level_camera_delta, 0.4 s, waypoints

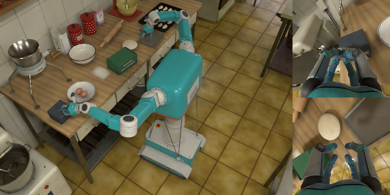R -51 1309 1758, -37 91 20, 79 42 -44, 31, tips 0 -23 123, 22 0 124, 0 22 123, -23 0 123. L -541 1308 1034, -85 43 32, 25 -22 94, 0, tips 0 8 121, 7 0 123, 0 -6 123, -7 0 123. Base. Camera 1446, -2 76 65, 100 3 0

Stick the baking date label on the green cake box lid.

R500500500500500500501t500500500i500500500m500500500r499500499 L534456561510501487499t500497498i493502497m498509495r509500495 B500500500
